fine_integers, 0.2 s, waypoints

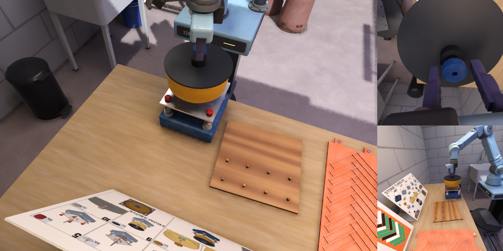R 553 128 251, 0 0 -100, 95 33 0, 39. Base. Camera 1016 275 605, -55 -19 -82, -37 93 3
55268,12789,25084,18217,25542,-18,3878,0,0,0

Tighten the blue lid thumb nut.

55514,12564,25087,15365,27349,-9,3478,4,-6,0
